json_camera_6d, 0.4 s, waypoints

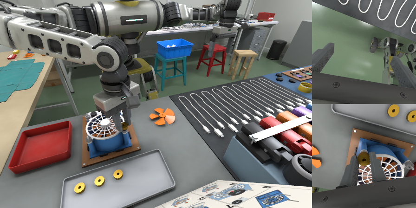R -97 60 452, -1 80 61, -66 45 -60, 22. L 318 -259 760, 0 80 60, -88 28 -38, 110. Base. Camera 1223, 0 -80 -60
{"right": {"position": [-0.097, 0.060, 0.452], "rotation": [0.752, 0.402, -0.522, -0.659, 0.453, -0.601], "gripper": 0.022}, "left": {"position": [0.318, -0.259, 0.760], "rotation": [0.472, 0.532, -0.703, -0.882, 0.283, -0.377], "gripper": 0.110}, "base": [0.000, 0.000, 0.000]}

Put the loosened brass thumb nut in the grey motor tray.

{"right": {"position": [-0.090, 0.051, 0.424], "rotation": [0.635, 0.471, -0.612, -0.773, 0.382, -0.507], "gripper": 0.000}, "left": {"position": [0.318, -0.259, 0.760], "rotation": [0.472, 0.531, -0.704, -0.882, 0.283, -0.377], "gripper": 0.110}, "base": [0.000, 0.000, 0.000]}
